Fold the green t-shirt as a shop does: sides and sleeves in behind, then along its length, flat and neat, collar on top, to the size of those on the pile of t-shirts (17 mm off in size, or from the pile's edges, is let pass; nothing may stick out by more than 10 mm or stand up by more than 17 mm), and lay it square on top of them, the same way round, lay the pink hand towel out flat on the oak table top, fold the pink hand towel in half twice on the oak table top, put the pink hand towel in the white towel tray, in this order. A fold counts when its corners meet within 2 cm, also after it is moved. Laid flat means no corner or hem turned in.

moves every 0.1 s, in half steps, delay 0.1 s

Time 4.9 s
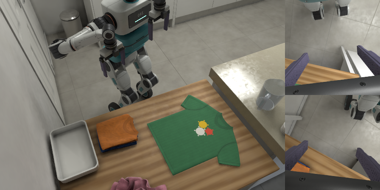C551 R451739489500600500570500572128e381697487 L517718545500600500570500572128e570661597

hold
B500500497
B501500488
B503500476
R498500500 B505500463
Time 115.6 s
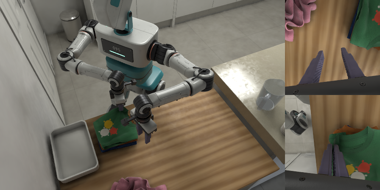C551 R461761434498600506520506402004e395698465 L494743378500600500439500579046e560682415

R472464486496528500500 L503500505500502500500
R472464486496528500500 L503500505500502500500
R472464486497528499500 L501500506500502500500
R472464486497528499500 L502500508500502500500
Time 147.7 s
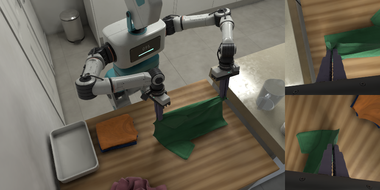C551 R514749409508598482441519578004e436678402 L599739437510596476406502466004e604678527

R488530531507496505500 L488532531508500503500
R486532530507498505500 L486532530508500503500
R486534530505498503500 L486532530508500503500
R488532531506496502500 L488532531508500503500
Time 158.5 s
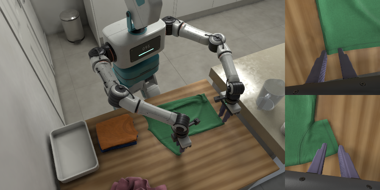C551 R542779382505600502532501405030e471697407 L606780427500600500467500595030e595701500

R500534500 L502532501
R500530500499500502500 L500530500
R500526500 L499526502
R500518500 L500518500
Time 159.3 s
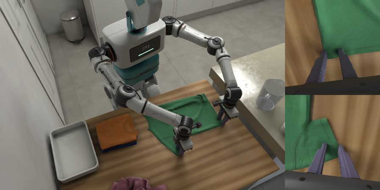C551 R542788382500600500532500405030e474702409 L607788427500600500467500595030e595705499

R498504506 L499504504
R498504506502500501490 L499504504500500500497
R499504504502500501497 L498504506
R499504504500500500493 L498504506500500500496
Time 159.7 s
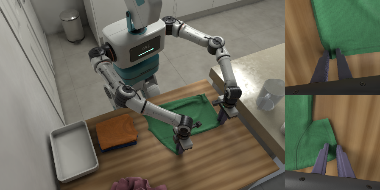C551 R541788382500600500532500405020e474701408 L606788427500600500467500595018e596705500

R498504506 L498504506
R498504506500500500497 L498504506502500501496
R498504506 L500504507
R497504505502500501495 L500504507500500500495
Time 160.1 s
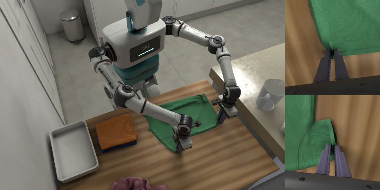C551 R541788383500600499532499405011e473701408 L606788428500600500468500595010e596705501

R497504505502500501495 L498504506500500500495
R497504505 L498504506
L498504506
hold
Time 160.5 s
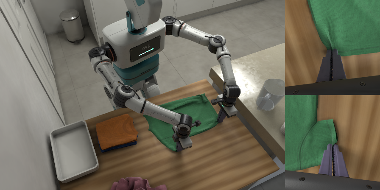C551 R541788384500600500532500405003e472700408 L606788429501600500468500595003e597704502

R499504502
hold
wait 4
R498498503 L500500503e500490500
R497490508 L499494504
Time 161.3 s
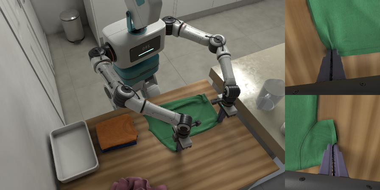C551 R541788384500600500532500405003e472700408 L605788430501600500468500595003e597704503

R495478511 L499488504
R495468514 L501484506
R494464518 L498482506
R494464523e487464498 L497486508
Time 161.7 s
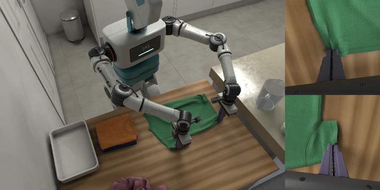C551 R540782387500600500532500405003e470697407 L605785431500600500468500595002e598702503

R491466526e485468497 L497490508
R490466527e482470497 L497492508
R490468527 L497492508
R490468527 L497492510
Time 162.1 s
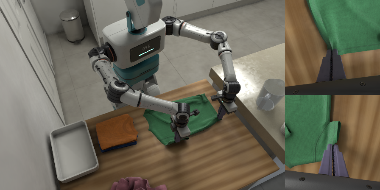C551 R538775393500600500532500405003e467690406 L605783432500600500468500595002e599700505

R491470530 L497492510
R491470530 L496494509
R490472532498500499500 L496494509
R488476533 L497494510497500500500
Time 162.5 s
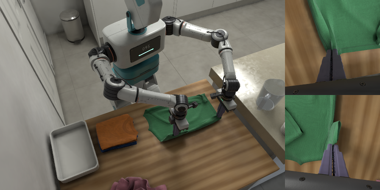C551 R536768399500600500532500405003e463685406 L604781434500600500468500595002e600699508

R488478533498500499500 L497494510496500499500
R488478533497500500500 L496494509
R487480535497500500500 L496492509498500499500
R487480535498500499500 L497494510497500498500
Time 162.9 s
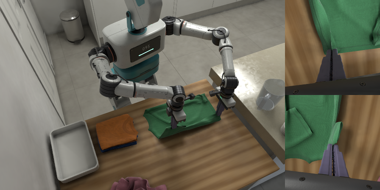C551 R533763407501600497532497405003e460680406 L603780436501600498468502595002e602698511

R487484535498500499500 L497496510496500499500
R489490536497500498500 L495498511
R489500536496500499500 L496500509496500499500
R487506535496500499500 L496502509495500497500
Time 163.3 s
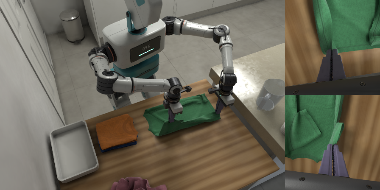C551 R531761414502600495532494405003e457676406 L602779439502600495468505594002e604697515

R487512535 L497504510495500497500
R488518533497500498500 L496504509496500499500
R490522535495500497500 L497506510496500499500
R487520535494498498500 L497506510494500498500
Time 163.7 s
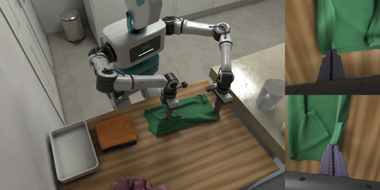C551 R528764422504600491532491406003e457674407 L602780441503600491468509594002e606697519

R487520535496500499500e511490508 L497506510
R488522533497500498500 L496506509497500498500
R490524532497500498500 L496508509497500498500
R488526533 L497508510496500499500
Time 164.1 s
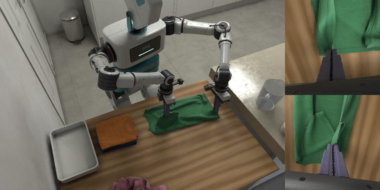C551 R525768429505599488532487406003e459672408 L601781443505599488468513594002e607697523

R490528532498500499500 L497508510
R490528532 L497506510498500499500
R490528532498500499500 L496506509
R489528529497500500500 L497506508498500499500
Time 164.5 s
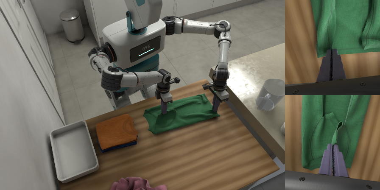C551 R523774436506599486532485406003e462673409 L600783445506599486468515594002e608698526

R490528527497500500500 L497508508497500500500
R491524526498500499500 L497506508498500499500
R492518521 L498504506498500499500
R495514514 L498502503
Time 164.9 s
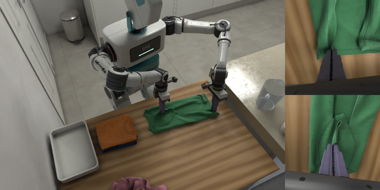C551 R521780442507599484532483407003e467675410 L600784447507599485468517593002e608698529

R498508506 L500502503
hold
hold
hold
hold
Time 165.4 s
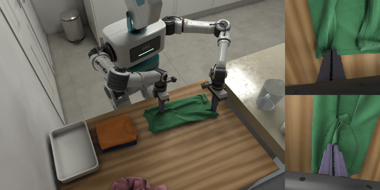C551 R521781443507599485532483407003e468676411 L600784447506599484468517593002e608698529

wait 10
R500502500 L497502505
R500504500 L496502509
R499504502 L497504510
R500504500498500499511 L499504509500500500511
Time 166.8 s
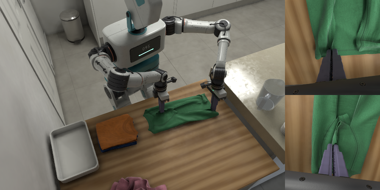C551 R521782443507599485532483407003e468676411 L599785449507599484468517593002e609698530

R500502500 L498502506
R500500500500500500523 L499500502500500500523
R502496501 L500496500
R500494500500500500512 L500496500500500500512
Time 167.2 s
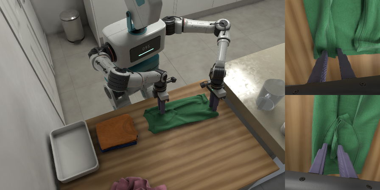C551 R520782443507598484532483407026e469676411 L599785450507599484468517593026e609698531

R500494500 L500494500
R500496500500500500512 L500494500500500500512
R500496500 L500494500
R500496500500500500510 L500494500500500500510
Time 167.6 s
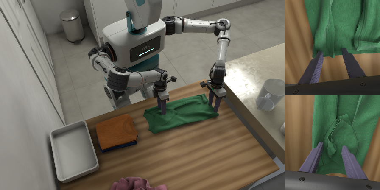C551 R521781443507598484532483407050e468676411 L599784450507599484468517593050e609698531

R500496500
L500498500
L500498500
hold
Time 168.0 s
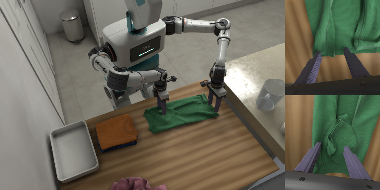C551 R521780444507598484532483407060e468675411 L599783450507599484468517593059e609698532

hold
hold
R500500500505500503500 L500498500
R501500498511500505500 L499494502503500502496
R501500498520500507500e479512485 L497490500506500502500
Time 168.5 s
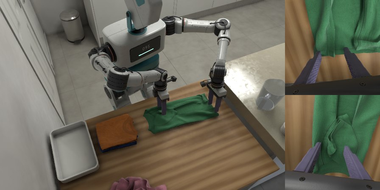C551 R521780444506599485532484407060e468676411 L599783450507599484468517593059e609698532

R501500498525500510500 L496486502508500503493
R500500497528500513500 L496484502509500504500
R500500497530500514500 L497484505509500504496
R500500497529500511500 L493484507509500504500
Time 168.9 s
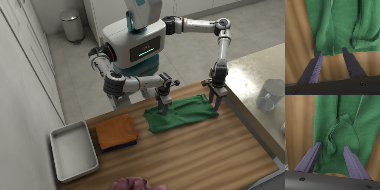C551 R521780443499600502532503405060e463680407 L598780450504599490468511594052e608696529

R500500500523500509500 L486486510509500504496
R498502503514500505500 L481490513508500503500
R498504506 L476494517504500501495
R497504508 L470496521504500501500
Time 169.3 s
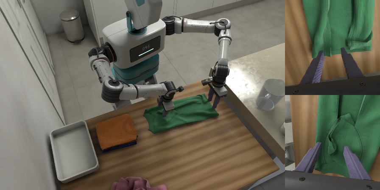C551 R521780443492598520531521407060e461687404 L595777452501600496468504595045e608695527

R497504508497500500500 L469498522504500501496e499488504
R497502508 L469498522503500502500
R497502510 L469498522503500502496
R495502514 L470500521503500502500
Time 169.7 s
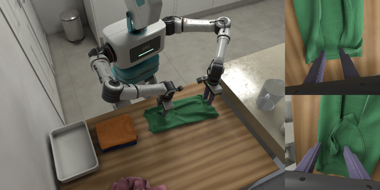C551 R520781445492598519531521407060e461687404 L589776457501600499468502595036e608693529

R492502519 L470504518502500501495
R490502520 L470506518
R491502523 L469508519500500500496
R490502525 L472510519
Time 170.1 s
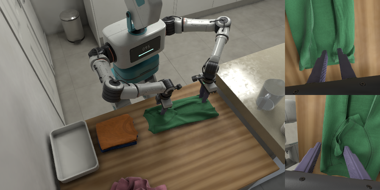C551 R518782448492598519531520407060e462687405 L582777461500600500468500595026e608693530

R489502526 L473512517
R489502526 L483518513
R489504526 L494524508
R490506525e509494504 L503528507
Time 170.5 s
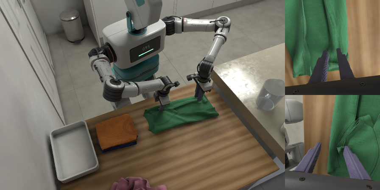C551 R516782454492598519531520407060e463686405 L577779464500600500468500595022e608694531

R492508521 L509526504
R496508512 L510520503
R497508505 L510512503
L510506503
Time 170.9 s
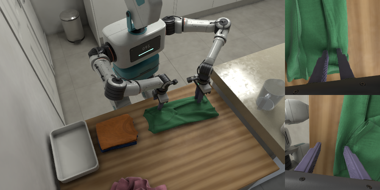C551 R514784458492598519531520407060e465686406 L579785466500600500467500595022e609697531

R499500502 L510502503
L514500505500500500497
L517500507
L521500508
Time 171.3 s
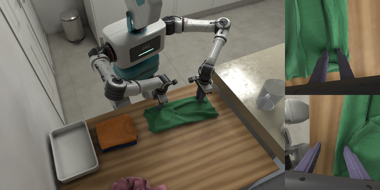C551 R514784458492598519531520407060e465686406 L581786466500600500468500595022e609697533

L523502509
L525502510
L526502509
L524500507
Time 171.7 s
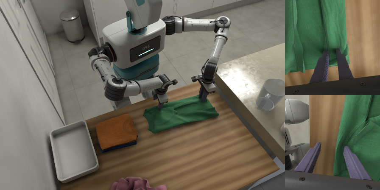C551 R514784458492598519532520407060e465686406 L586786468500600500467500595019e610697537

L523500509500500500503
L523500509
L524500507
L524500507
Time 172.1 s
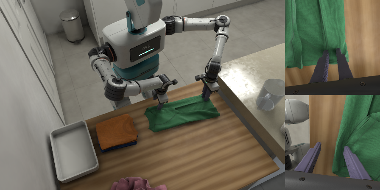C551 R514784458492598519532520407060e465686406 L591786470500600500468500595023e610698540

L524498507501500498497
L523498509
L520498507500500500500
L517498504
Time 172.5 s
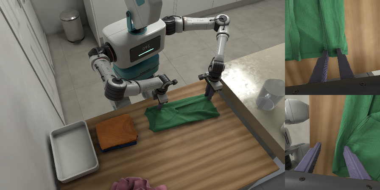C551 R514784458492598519531520407060e465686406 L596786472500600500468500595021e610698543

L510498503
L504500501
hold
L500500500
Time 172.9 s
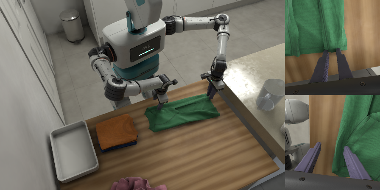C551 R514784458492598519531520407060e465686406 L598785472500600500468500595019e610698544

L500500500500500500503
R500498500500500500497 L500498500
R500488500498502499500 L500488500500498500500
R500476500496502499495 L500474497500494500505
R500468497492504497500 L499464494500490500500e498480496
R501464496490508497500 L497462490500486500500
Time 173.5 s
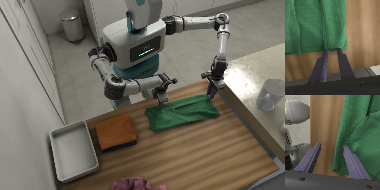C551 R514780458493598517531518407055e464682406 L598782472500600500465500594024e610696544

R499466494492512497500 L492464487502476501500
R499472494494514498497 L490470483503470500500
R501480491496514499500 L487476476501466498500
R501488491497514498500 L486484475500466500503
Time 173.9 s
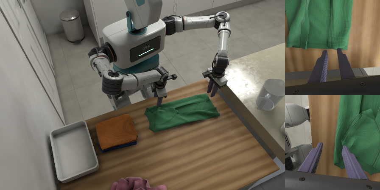C551 R514774457496599512523512404052e462677407 L597775470500600501451499587024e610693542

R501492491497516498500 L486488475502466501500
R500492490496516499496 L484488474502466501504
R501492488496516499500 L485486472500466500500
R501492488497516498500 L486486475500466500500
